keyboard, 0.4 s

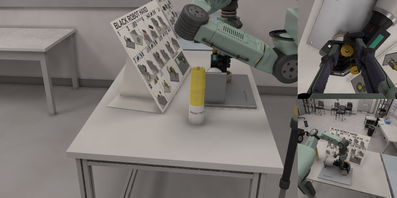R 330 434 1416, -1 100 0, -92 -1 -40, 32. Base. Camera 609, -1 43 90, 100 2 0

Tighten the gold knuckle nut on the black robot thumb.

> q48
